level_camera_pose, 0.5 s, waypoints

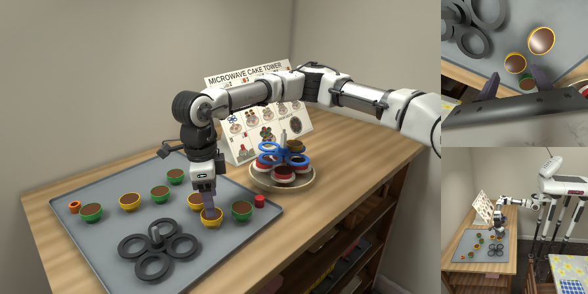R -36 407 526, 10 99 1, -1 0 100, 66. Base. Camera 482, -2 46 89, 100 4 0
R491602382510599501499500600066 B500500500

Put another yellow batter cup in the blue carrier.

R491610383
